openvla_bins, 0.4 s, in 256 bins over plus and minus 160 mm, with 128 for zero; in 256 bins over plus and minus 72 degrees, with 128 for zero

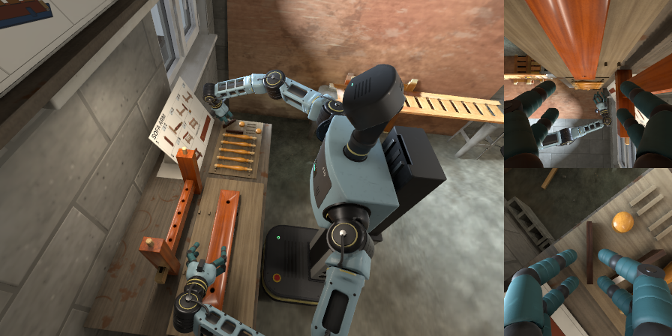R -141 -266 1294, 22 34 92, 73 57 -38, 23, tips 18 -20 131, 19 19 131, -19 19 131, -19 -19 131. L -140 277 790, 7 -32 95, -99 -13 3, 72, tips 19 44 131, 19 -44 131, -19 -44 131, -19 44 131. Base. Camera 1742, 5 -60 -80

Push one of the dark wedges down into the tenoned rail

127 138 140 128 128 128 52 128 128 128 128 128 128 128 128 128 128 128 128 128 128 128 128 128 128 165 128 128 128 128 128 128 128 128 128 128 128 128 128 128 128
